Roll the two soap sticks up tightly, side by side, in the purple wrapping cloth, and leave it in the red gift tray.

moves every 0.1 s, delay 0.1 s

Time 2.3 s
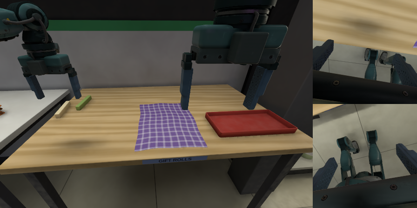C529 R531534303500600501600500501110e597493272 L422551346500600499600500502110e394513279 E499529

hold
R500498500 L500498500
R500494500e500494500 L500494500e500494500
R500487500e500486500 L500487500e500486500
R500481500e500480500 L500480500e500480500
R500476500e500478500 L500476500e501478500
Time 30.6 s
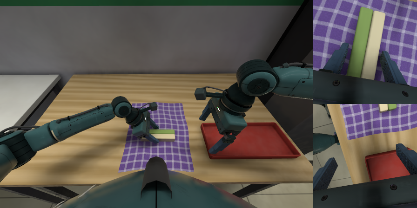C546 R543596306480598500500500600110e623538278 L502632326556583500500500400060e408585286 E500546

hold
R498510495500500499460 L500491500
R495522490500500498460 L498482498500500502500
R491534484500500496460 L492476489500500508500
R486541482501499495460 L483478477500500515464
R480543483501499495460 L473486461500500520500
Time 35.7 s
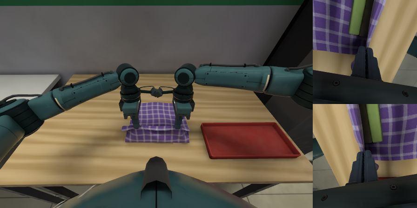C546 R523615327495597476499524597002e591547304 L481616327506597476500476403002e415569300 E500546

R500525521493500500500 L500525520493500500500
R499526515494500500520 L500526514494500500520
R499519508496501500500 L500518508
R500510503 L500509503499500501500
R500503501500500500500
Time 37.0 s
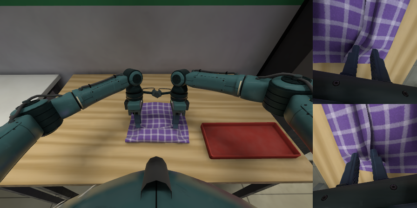C546 R523626336495594466499534594022e580556307 L481627335505594466500466406022e425571302 E500546

R499487506510502505500 L500487506510499495500
R496483501515502507540 L500482501516498493524e470494491
R487487492516502508540 L502484494519498493500
R476496483513501508540 L504490488518500494500
R468505478510501507540e504502498 L506497486517500496500
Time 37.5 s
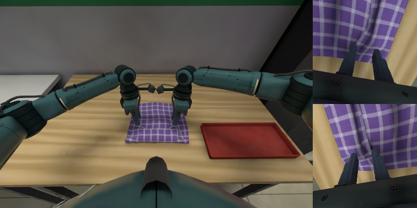C546 R521621337486598485500515599030e589552305 L481621337514598487501486401034e414570299 E500546

R466509478509501506534e496505501 L507499485517500497500
R473514482507500505500e493507502 L507500484516501497500
R481518487504500504500 L507499484516501497500
R491521494502500502500 L507499484516500497500
R497520498 L507499484516500497500
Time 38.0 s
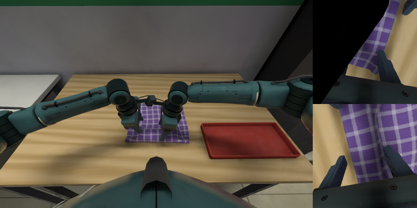C546 R507626327476597499500501600073e588555304 L485619329520596517500517401046e404572292 E500546

R500514500 L507499485515501497500
R500507500500500500466 L507499486514501498500
L504499490510500498500
L502499495506500499500
L501500498
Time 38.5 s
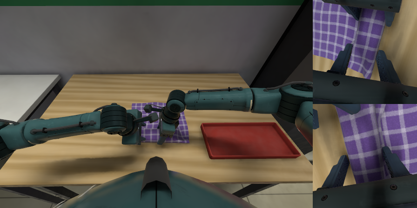C546 R506632326475597500500500600059e587559304 L488619321525588540500541409046e401576287 E500546

hold
hold
hold
R501499500493500500500 L503504501506500500506
R501498500486500499500 L506508500513500500500
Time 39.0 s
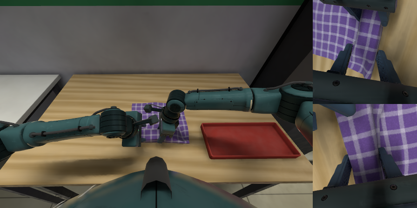C546 R506632326475597499500501600050e587559304 L488619321525587543500544410046e401577287 E500546

R500496500477500499500 L510512499520499500500
R500495499471500500500 L511513499523499500500
R499495498467500500500 L509509499518500499500
R499495498467500500500 L505505501510500500500
R499495499470500500500 L502507508
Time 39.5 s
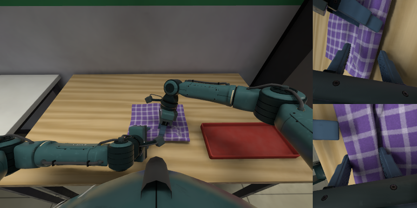C546 R506630326476586455500547588050e578563306 L493624321525569568501570428052e404586283 E500546

R500496500476500500500 L501511515
R500497500485500500500 L500513518
L500512516e500496503
L500508510
R501499500500500500500 L500503503500500500468
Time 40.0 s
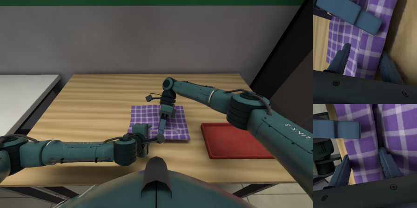C546 R506629326476569431499571571050e562569306 L493630328524569569501571429052e406587283 E500546

L499503501
L500503500
hold
L500499500
hold
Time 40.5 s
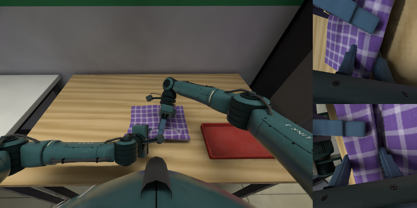C546 R506628326476569432500570571050e562569306 L493631327524569568500570429030e406587283 E500546

hold
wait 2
R500500500499500500514
R501498501 L500499501500500499500
R503492507501500500500 L500500500497500499500
R505489513504500499500 L500501499492500500500
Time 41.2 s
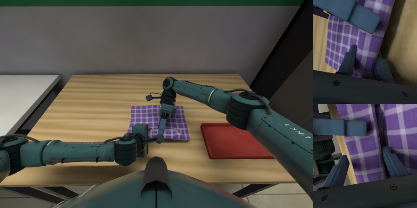C546 R506627327476568431499571570064e561568307 L493631328524569568501570429030e406586283 E500546

R507486513512500500500e524481504 L500501499483500500500
R508486507521500500508 L500501498475500500500
R509489501527501500500 L500501498471500500500
R507492497529500500500 L501502497471500500500
R506495493530500500500 L500502497469500500500
